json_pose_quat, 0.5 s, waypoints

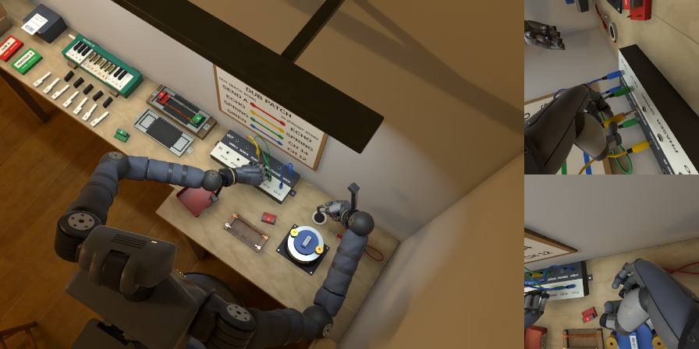R 563 -263 193, -18 78 -60, 71 -32 -63, 13, tips 18 27 107, 18 66 108, 7 43 74, -10 40 66, -21 39 60. L 618 2 103, 88 5 -47, -6 100 1, 1, tips 19 -35 106, 18 -57 108, 7 -45 62, -10 -44 56, -22 -42 50. Base. Camera 53 -301 1647, 32 17 -93, 51 -86 2
{"right": {"position": [0.563, -0.263, 0.193], "rotation": [0.439, -0.806, -0.385, -0.099], "gripper": 0.013, "thumb": [0.018, 0.027, 0.107], "index": [0.018, 0.066, 0.108], "middle": [0.007, 0.043, 0.074], "ring": [-0.010, 0.040, 0.066], "little": [-0.021, 0.039, 0.060]}, "left": {"position": [0.618, 0.002, 0.103], "rotation": [0.514, -0.022, 0.857, 0.018], "gripper": 0.001, "thumb": [0.019, -0.035, 0.106], "index": [0.018, -0.057, 0.108], "middle": [0.007, -0.045, 0.062], "ring": [-0.010, -0.044, 0.056], "little": [-0.022, -0.042, 0.050]}, "base": [0.000, 0.000, 0.000]}

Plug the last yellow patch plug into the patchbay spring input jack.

{"right": {"thumb": [0.017, 0.027, 0.107], "little": [-0.021, 0.039, 0.059]}, "left": {"position": [0.619, 0.002, 0.097], "rotation": [0.544, -0.007, 0.838, 0.044], "gripper": 0.000, "thumb": [0.020, -0.041, 0.103], "index": [0.020, -0.050, 0.104], "middle": [0.007, -0.046, 0.062], "ring": [-0.010, -0.044, 0.055]}}
